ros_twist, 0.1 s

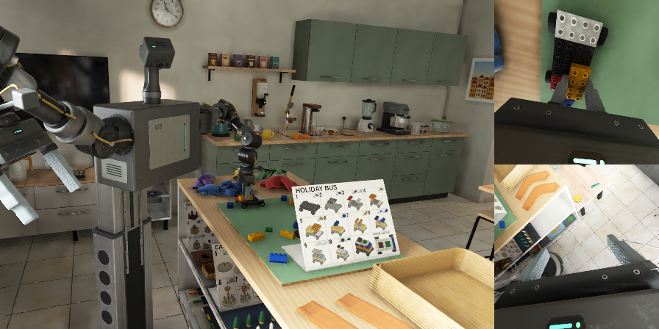R 456 -672 489, 49 27 -83, 40 -91 -6, 110. L 152 549 68, 0 0 -100, 76 -65 0, 30. Base. Camera 975 -1013 702, -45 85 -26, 88 48 5

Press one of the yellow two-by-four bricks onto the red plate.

right_twist: {linear: {x: 0.000, y: 0.000, z: 0.000}, angular: {x: 0.00, y: 0.00, z: 0.00}}
right_gripper: {position: 0.110}
left_twist: {linear: {x: 0.000, y: 0.000, z: 0.000}, angular: {x: 0.00, y: 0.00, z: 0.00}}
left_gripper: {position: 0.000}
cmd_vel: {linear: {x: 0.000, y: 0.000}, angular: {z: 0.00}}
